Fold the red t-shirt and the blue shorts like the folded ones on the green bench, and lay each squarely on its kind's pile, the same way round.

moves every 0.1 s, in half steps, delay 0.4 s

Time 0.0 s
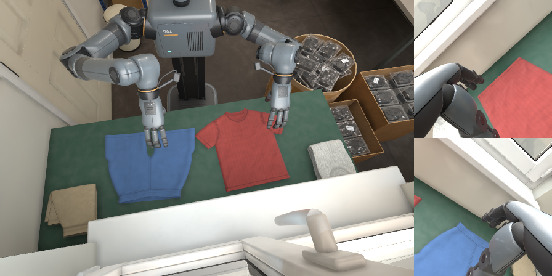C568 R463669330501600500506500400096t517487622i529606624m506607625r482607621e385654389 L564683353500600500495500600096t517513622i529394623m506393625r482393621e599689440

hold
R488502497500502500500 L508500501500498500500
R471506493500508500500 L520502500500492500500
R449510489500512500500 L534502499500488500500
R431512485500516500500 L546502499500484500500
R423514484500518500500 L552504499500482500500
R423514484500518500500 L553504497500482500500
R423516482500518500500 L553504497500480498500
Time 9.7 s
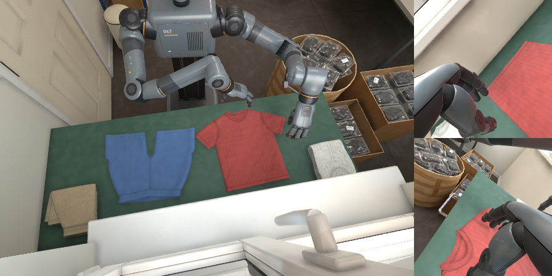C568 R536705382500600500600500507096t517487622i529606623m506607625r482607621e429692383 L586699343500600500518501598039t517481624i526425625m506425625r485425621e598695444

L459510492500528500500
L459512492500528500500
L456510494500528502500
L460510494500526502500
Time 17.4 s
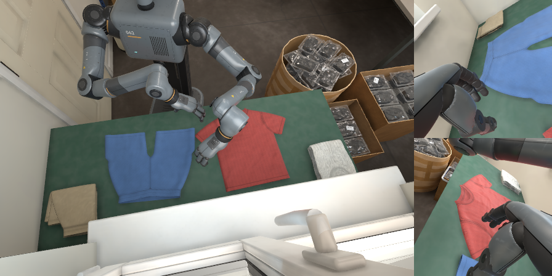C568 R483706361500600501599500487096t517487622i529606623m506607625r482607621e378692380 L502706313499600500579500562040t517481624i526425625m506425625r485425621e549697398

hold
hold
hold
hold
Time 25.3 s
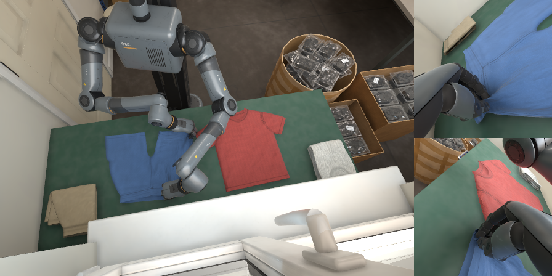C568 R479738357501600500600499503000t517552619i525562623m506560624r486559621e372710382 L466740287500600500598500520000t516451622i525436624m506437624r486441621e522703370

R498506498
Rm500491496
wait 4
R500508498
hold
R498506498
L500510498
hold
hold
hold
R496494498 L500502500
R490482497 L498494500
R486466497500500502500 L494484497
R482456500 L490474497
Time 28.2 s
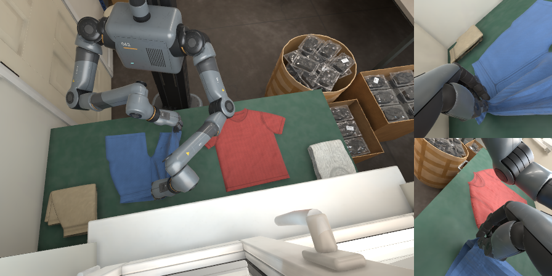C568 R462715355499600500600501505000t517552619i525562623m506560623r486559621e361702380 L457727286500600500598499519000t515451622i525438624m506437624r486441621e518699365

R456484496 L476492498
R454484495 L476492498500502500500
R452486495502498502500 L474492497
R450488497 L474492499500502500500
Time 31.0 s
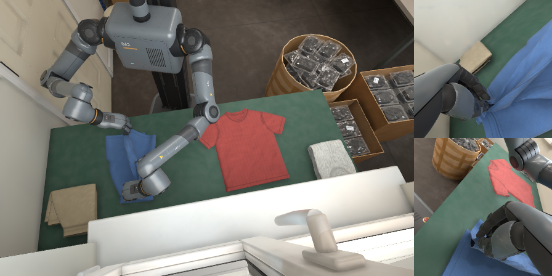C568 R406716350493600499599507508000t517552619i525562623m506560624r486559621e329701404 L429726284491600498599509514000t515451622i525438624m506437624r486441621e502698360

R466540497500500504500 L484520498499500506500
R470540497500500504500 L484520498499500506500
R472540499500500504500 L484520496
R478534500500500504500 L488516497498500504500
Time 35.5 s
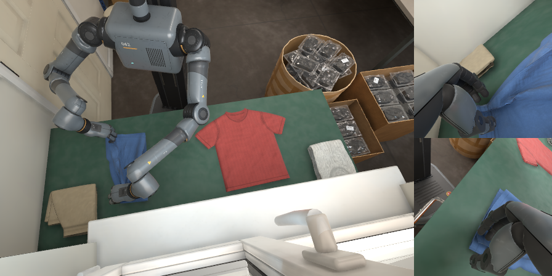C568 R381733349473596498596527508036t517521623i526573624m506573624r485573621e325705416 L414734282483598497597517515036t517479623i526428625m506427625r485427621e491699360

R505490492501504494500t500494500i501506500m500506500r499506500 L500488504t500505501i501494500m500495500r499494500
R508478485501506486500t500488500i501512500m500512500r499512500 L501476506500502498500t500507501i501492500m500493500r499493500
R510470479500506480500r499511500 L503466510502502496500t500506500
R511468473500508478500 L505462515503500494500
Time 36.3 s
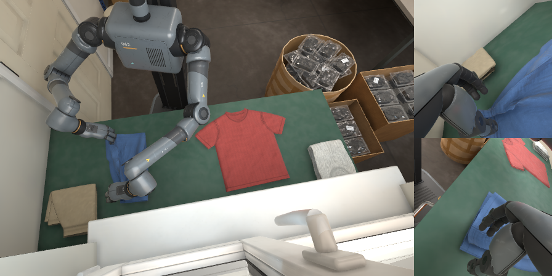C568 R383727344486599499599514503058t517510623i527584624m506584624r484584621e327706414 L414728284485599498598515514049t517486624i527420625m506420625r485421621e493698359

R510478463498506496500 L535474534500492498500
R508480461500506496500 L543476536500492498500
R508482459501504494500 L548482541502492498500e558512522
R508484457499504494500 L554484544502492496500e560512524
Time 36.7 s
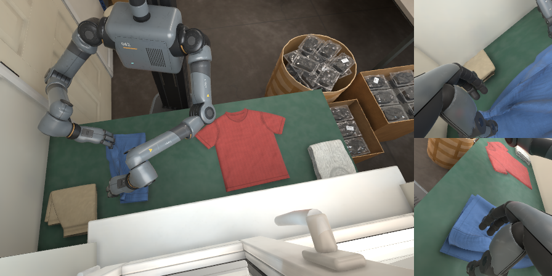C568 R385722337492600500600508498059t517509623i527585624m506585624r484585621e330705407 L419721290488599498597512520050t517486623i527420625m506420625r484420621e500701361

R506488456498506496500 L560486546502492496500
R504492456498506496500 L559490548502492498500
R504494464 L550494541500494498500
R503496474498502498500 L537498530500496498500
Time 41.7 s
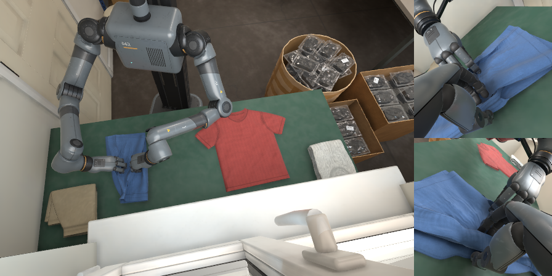C568 R398738313505600500599495511031t518528623i526573625m506577624r485570621e347705389 L430739317495600500599505511021t517469623i526429625m506434624r486435621e518714376

Rt500500502i499487497m500495500r500495500 Lt501491496i499514496r500503500
R490512499t500496503i499489498r500495500 Lt501495498i499511497m500504499
Rt499492505i499491499m500497500r500496500 Lt500499500i499509498m500504499r500503500
Rt499490505i499493499r500496500 L504512498t500503502i499507499m500503500
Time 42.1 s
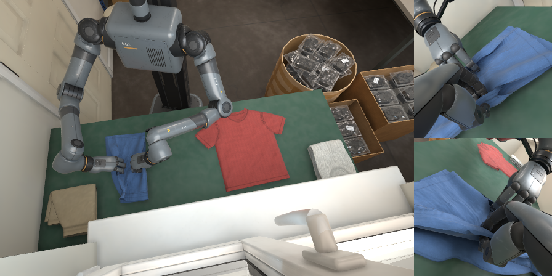C568 R399739313505600500599496511000t519552614i525564623m506564622r486566621e347706389 L430739317495600500599505511000t518453617i525436623m506438623r486438621e518714376

R490512499t499491504i500495499m500498500 Lt499506503i500505499m500502500
Rt499493503m500499501r500497500 Lt499507503i500504499m500501500r500502500
Rt499494502i500496499 Lt499507503i500503500
Rt500495501 Lt499506502i500502500
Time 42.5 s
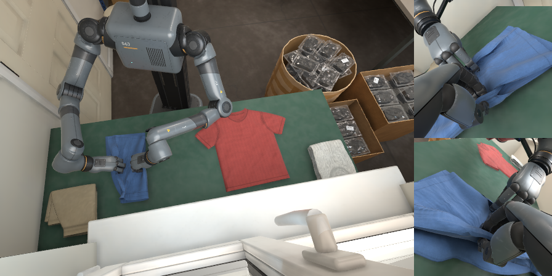C568 R399738313505600500599495511000t518546618i525563624m506563623r486560621e347706389 L430739317495600500599505511000t518454618i525437624m506438623r486440621e518714376

Rt500496501 Lt499505501i500501500
Ri500496499 Lt499503501m500500501
Rt500498501
hold
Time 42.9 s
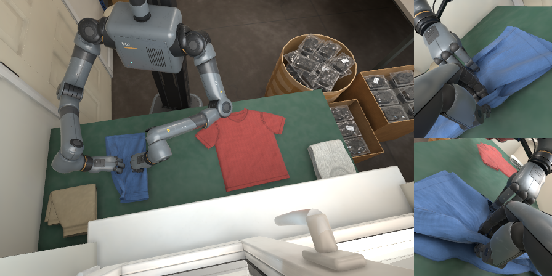C568 R398738313505600500599495511009t517537622i525565625m506562624r486557621e347705389 L430739317495600500599505511007t518461622i525437624m506439624r486442621e518714376

Rm500501500 Lt500501500
R492512499502500502500t500497501i500498500r500501500 Lr500501500
R492510499502500500500t500490501i500504500m500507501r499509500
R492506499502500498500t500484501i501510500m500513501r499515500
R490504499502500496500t500483500i501512499m500514500r498519500
R490502497502498496500t500484500i501510500m500513500
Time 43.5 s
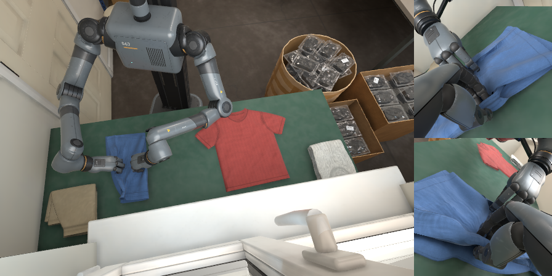C568 R398738313505600500599495511013t517535623i525565625m506562624r487557621e347705389 L430739317495600500599505511012t517466623i525437624m506439624r487443621e518714376

R492500497500498496500t499487500i501508500m500509500
R492500497501500494500t499494500m500506500
R490502497503500494500t500501500i500500499m500501500
R490504497502500496500i500498500m500498500 L504512498
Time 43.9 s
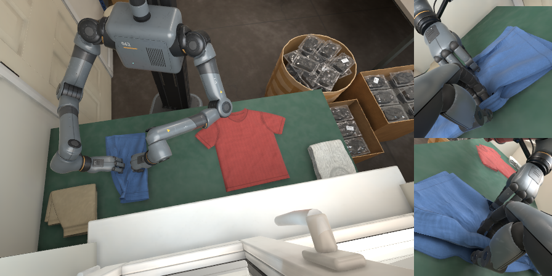C568 R397738313507600501599493511038t517521624i526575624m506575624r485574621e347705389 L430739317496600500599504511011t517467623i525438624m506440624r487444621e518714376

R492506497500500496500t500502500m500497500
R492506497
Ri500499500
hold
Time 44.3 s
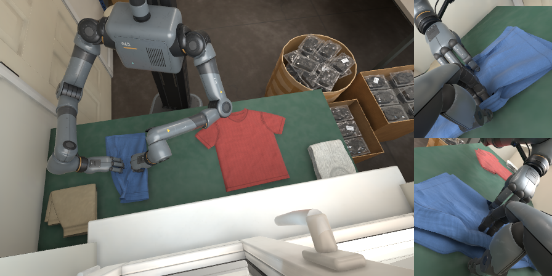C568 R395738312511599502599489511049t517515624i527580624m506581624r485578621e346705390 L430739317496600500599504511011t517467623i525438624m506440624r487444621e518714376

Rt500498500
Rt500497500
hold
Rt499496500
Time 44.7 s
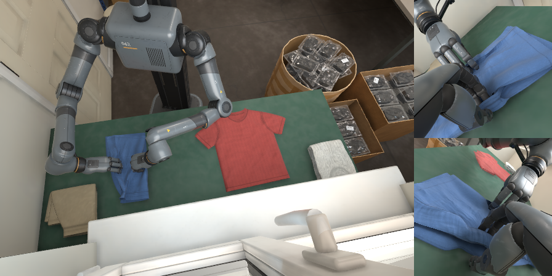C568 R394738312512599502599488511045t517517623i526578625m506579624r485578621e346705390 L430739317496600500599504511012t517467623i525437624m506439624r487444621e518714376

Rt499496501
R500508500
R500510498t499495501
R498512498
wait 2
Rt499495500
R496510498
Rt498494500
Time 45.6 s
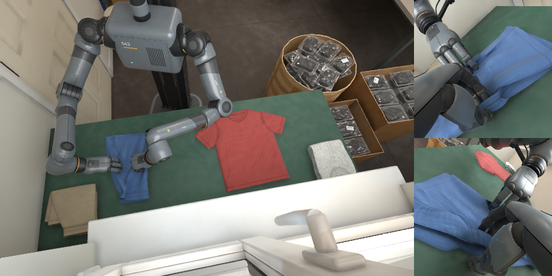C568 R394738312512599502599488511045t517517623i526578625m506579624r485578621e346705390 L430739317495600500599505511012t517467623i525437624m506439624r487444621e518714376

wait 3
Rt499502500i500495500m500495500r500495500
Rt499503500
Rt500504500i500495500m500495500r500494500
Ri500496500m500496500
Rt500503500
R502508500t500508499i500496499r500495500
Rt501519496i499490498m500495499r500495500
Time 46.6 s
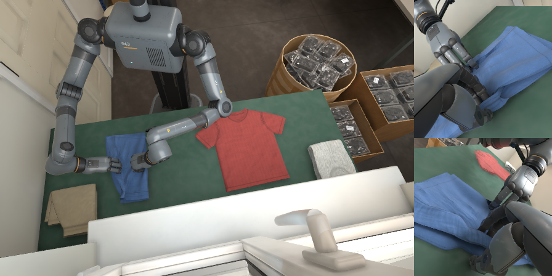C568 R394738312512599502599488511038t517519623i526573625m506574624r485574621e346705390 L430739317496600500599504511012t517467623i525438624m506439624r487444621e518714376

Rt502527493i499486497m500493498r500495500
Rt502519495i499489498m500493498r500496500
R500506498t499487503i501509502m500503501r500504500
Rt498478506i501514503m500506502r499506499
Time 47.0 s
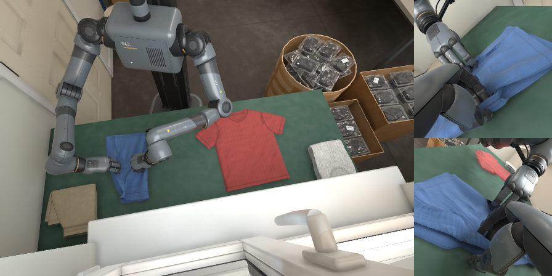C568 R394738312512599502599488511027t517525623i525568624m506570624r485569621e346705390 L430739316496600500599504511011t517467623i525438624m506439624r487444621e518714376

Rt498478504i501515502m500508502
R500508498t499486502i501511501
Rt499487502r500500501
Rt498487502i500502500m500502501
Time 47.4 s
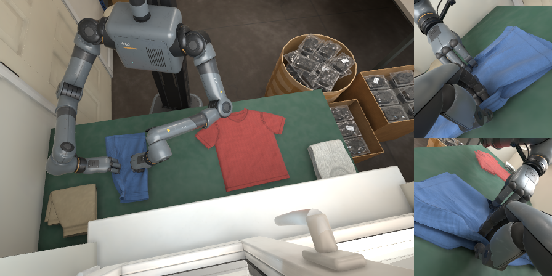C568 R394739312513599502599487511020t518531622i525567624m506568624r485570621e346706390 L430739317496600500599504511012t517467623i525437624m506439624r487444621e518714376

Rt498486502i500498500m500501501r500499500
Rt498485502i500495500
Ri499494500m500499500
Rt498485501
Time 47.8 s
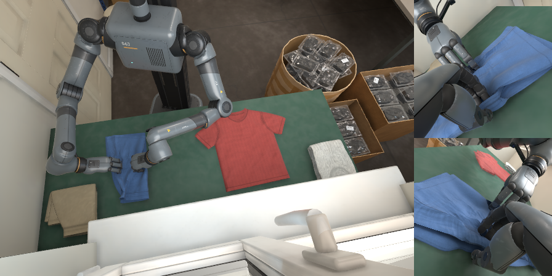C568 R395738312513599502599487511032t518527623i526577625m506574625r485572621e346706390 L430739317495600500599505511012t517467623i525437624m506439624r487444621e518714376

Rt498485501m500498500
Rt497484501m500498499
hold
R496512498t499499500i499493499m500493499r500496500
R498512498t499502500m500495500
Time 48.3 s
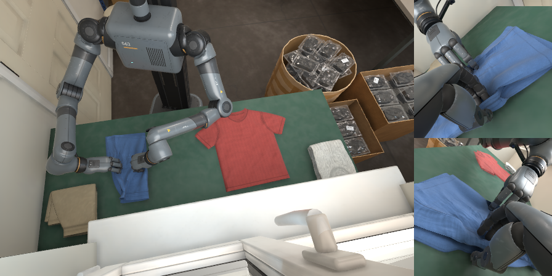C568 R395738312512599502599487511031t517524623i526571625m506573625r485571621e346706390 L430739317495600500599505511012t517467623i525437624m506439624r487444621e518714376

R502510498t499503500m500495500r500496500
R506510501i500498500m500497500r500496500
R510508499t500503500m500497500
R512508499t500501500i500501500m500499500r500497500 L502512498
R512508499t501509498i500496499m500498499r501494500 L504512498
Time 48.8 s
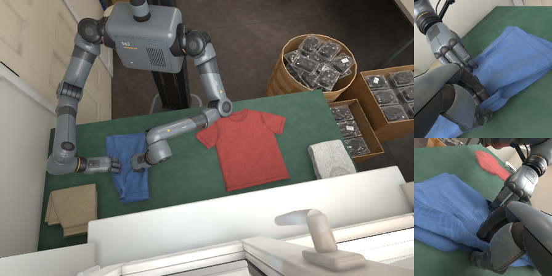C568 R395738312512599502599488511024t517525623i525565624m506567625r486567621e346706390 L430739317496600500599504511011t517467623i525438624m506439624r487444621e518714376

Rt501519495i499492497m500496498
Rt502526492i499488496m500494497
Rr500498500
Rt501510497i500495499m500497500
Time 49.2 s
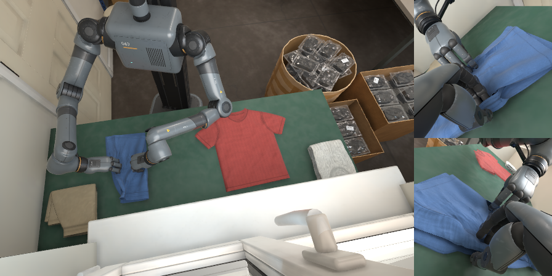C568 R396738312512599502599488511024t517524624i525564624m506564624r486563621e347706390 L430739317496600500599504511011t517467623i525438624m506440624r487444621e518714376

Rt501505499i500496500r500498500 L502512498
Rt500503500i500497500r500498500
R500504498t500500501i500498500r500497500
Rt500498501i500499500m500499500r500497500
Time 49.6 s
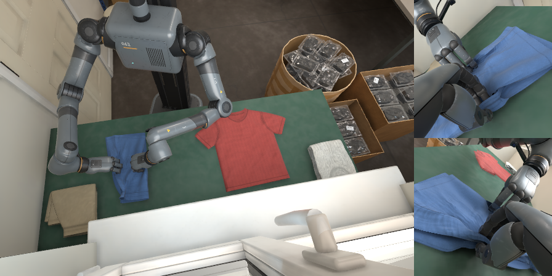C568 R397739313512599502599487511001t518540620i524557623m506559623r486559621e347706390 L430739317496600500599504511012t517467623i525438624m506439624r487444621e518714376

Rt500497502i500500501m500500501r500497500
Rt500496501i500501501
Rt500496501r500498500
Rm500500501r500498500
hold
Rt500499501
Rt500505499i500498500m500499500 Lt501495499i500503500m500501500
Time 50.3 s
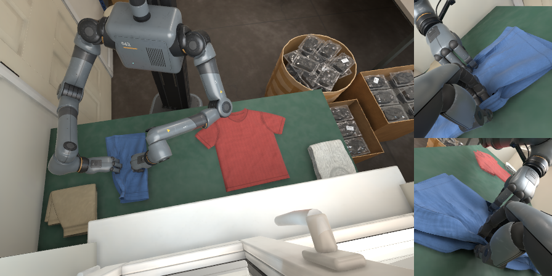C568 R397738312513599502599487511005t517536622i524557624m506558624r487556621e347706390 L430739317496600500599504511012t517467623i525438624m506439624r487444621e518714376

R500506498t501517494i499492497m500495498 Lt502483494i499510497m500504498
R500508498t503528488i499485494m500491497r500498499 Lt504472488i499516495m500508497
Rt504530485i499483492m500490496 Lt504470485i498519493m500509496
R498508498t504530485 L504510498t503476487
R498510498t504530485i499482492m500490496r500498500 Lm500509496r500501500
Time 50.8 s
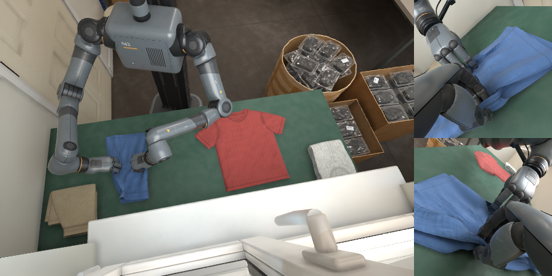C568 R397738313513599502599487511003t517537622i524555624m506557624r487554622e347706390 L430739317496600500599504511006t517462622i525439624m506440624r487444621e518714376

Lt504476487i499518492m500510496r500502500
Rt504530484i498481491m500489495r500497500
Rt504531484 Li498519492
Ri498480491 Lt504476487m500511496
Lr500501499
hold
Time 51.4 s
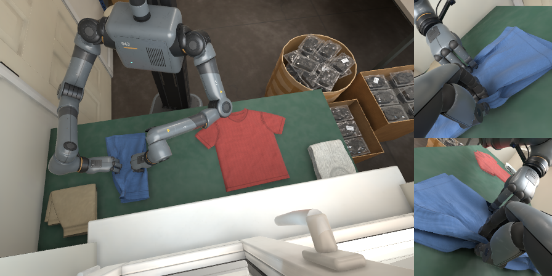C568 R397738312513599501598487512001t517539622i524556624m506557624r487553622e347706390 L430739317496600500599504511000t517455620i525441624m506441624r487445622e518714376

Rm500488495r500497499 Lt504475487i498520492r500502500
hold
Lt504475486m500511495
Rt505532484 Lt504474486
Lm500512495
R498508498 L504510498
R498498498502502502500 L504500498i498521491r500501499
R500484496502502504500i498479491 L502486496r500502499
R501470494500502504500 L503472494500498500500
R501458494500500504500t505533483i498479490m500488495r500498499 L503460494
R503456492500500504500i498479490r500498500 L505458492t504473485m500511495
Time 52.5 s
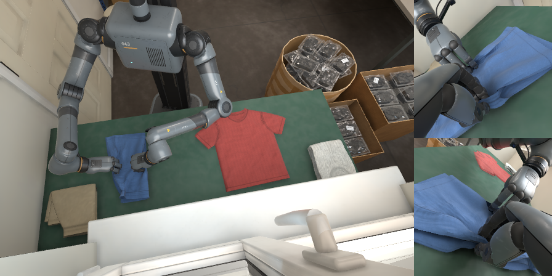C568 R397738313513599502599487511001t517539622i524556624m506556624r487552622e347706390 L430739317496600500599504511000t517455621i525441624m506442625r487446622e518713376

R503462488 L505462490
R503472490500500502500i498478490m500487494r500498500 L503472490
R503482494500500502500 L503480492i498522490
Rt505534482
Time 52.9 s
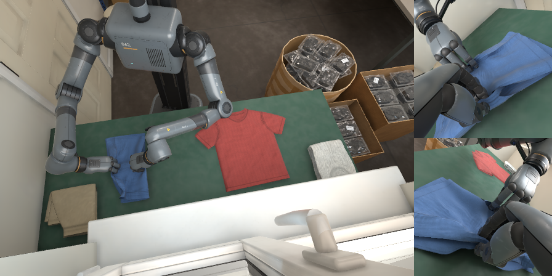C568 R397731311510599502599490511000t517538623i524555625m506556625r487550621e347703387 L430733315496600500599504512000t517455621i525441625m506443624r487448621e518711373

R500498500t505535482
hold
Ri498478489
Rm500487494
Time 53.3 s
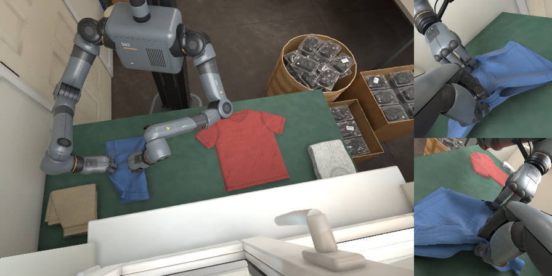C568 R398726309509600502599491510000t517538623i524554625m506555625r487549621e348700385 L431727313496600500599504512000t517454621i525441625m506443625r487448621e518709372

R500500500
R500496498 L500496498
R501484492 L501484492
R501470486500500502500 L501470486
R502458480498500504500 L504458482500502500500
R504452476 L506452479
R504450476500500504500 L506450477
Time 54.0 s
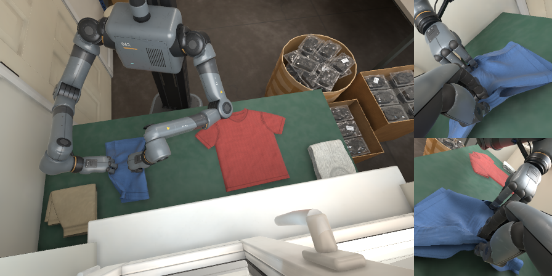C568 R398725309509600502599491510000t517538623i524554625m506555625r487549621e348699384 L431726313496600500599504512000t517454621i525441625m506443625r487448621e517708371

R507452475500500504500 L507450475
R509454475498500504500 L509452475500500498500
R511454473498500504500 L511454475
R515454473500498504500 L515456475500500498500
